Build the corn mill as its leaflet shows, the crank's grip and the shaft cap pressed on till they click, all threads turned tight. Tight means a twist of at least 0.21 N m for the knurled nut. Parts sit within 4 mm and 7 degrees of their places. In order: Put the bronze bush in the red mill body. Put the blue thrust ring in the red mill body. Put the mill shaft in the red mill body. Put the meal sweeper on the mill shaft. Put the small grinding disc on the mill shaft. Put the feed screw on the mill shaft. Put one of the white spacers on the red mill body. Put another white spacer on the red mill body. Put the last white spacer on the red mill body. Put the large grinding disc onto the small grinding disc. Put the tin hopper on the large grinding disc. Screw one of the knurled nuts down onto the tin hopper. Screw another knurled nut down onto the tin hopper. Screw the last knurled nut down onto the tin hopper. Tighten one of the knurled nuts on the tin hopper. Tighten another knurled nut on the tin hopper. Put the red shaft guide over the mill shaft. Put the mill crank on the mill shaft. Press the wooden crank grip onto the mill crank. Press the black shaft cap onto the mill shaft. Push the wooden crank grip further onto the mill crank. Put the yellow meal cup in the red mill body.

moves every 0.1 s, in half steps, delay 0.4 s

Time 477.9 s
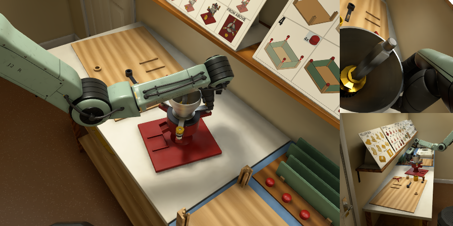C546 R538677436514599500504500600015t515538648i532571649m508573649r487552567e451630384

hold
Rt501501500i500501500m500501500
Rt501500500i500501500m500501500
Rt501497500i500505500m500505500r500500501
Rt503493500i500510500m500509500r500498505
Rt504493500i498510500m500507500r500497508
Rt503497500i498505500r500497508
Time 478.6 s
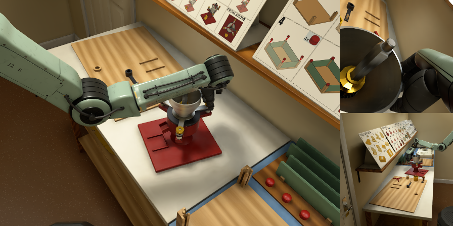C546 R538677436514599500505500600022t515534648i533574649m508575649r487552567e451630384

Rr500499506
Rr500500504
R500500500500494500500m500501501
R500500500500482500500
R500500500500472500500
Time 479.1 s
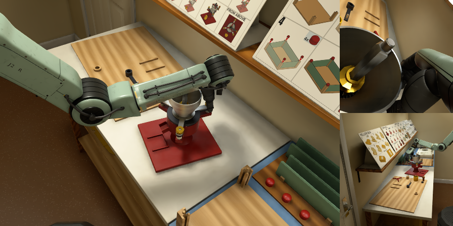C546 R538677436514599500505500600037t519528648i531584649m508583649r487548577e451630384

R500500498500466500500
R502500498500464500500
R500500500500464500500
R500498498500464500500
R500498498500464502500
